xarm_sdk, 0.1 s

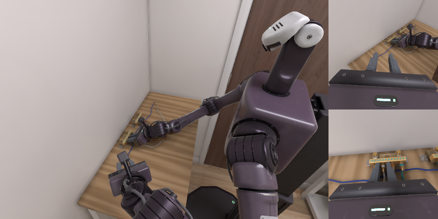R 603 115 34, 80 21 -57, 25 -97 0, 16. L 416 352 236, 71 -50 -50, -57 -82 1, 28. Base. Camera 153 577 730, 37 -70 -61, -87 -49 3
right.set_servo_cartesian([602.9, 115.1, 33.9, -179.6, -55.5, 14.1])
right.set_gripper_position(127)
left.set_servo_cartesian([416.1, 351.5, 236.3, 179.4, -60.0, -34.5])
left.set_gripper_position(214)
base.move(0.0, 0.0, 0.0)

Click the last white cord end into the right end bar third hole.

right.set_servo_cartesian([598.5, 112.4, 55.0, -179.7, -55.4, 13.7])
right.set_gripper_position(220)
left.set_servo_cartesian([415.9, 351.5, 236.4, 179.4, -60.0, -34.5])
